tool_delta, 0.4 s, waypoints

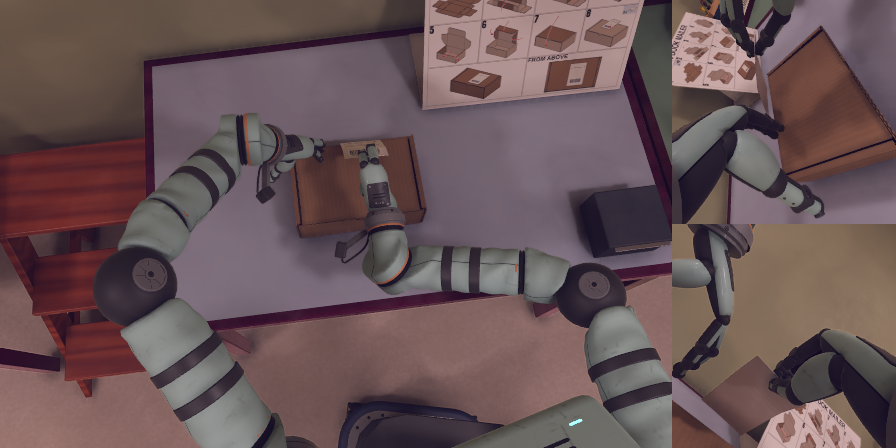R 23 894 411, -10 57 81, -7 -82 57, 0, tips 13 36 103, 17 44 105, 4 44 105. L -102 946 417, -16 99 1, -86 -14 -49, 81, tips 13 9 104, 17 -88 105, 4 -88 105. Base. Camera 1084, -3 95 31, 100 3 0

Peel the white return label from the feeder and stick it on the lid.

R499500501500500500500t502511495i500492497m500494497 L500500500500500500500t500500500i501500500m500500500 B500500500
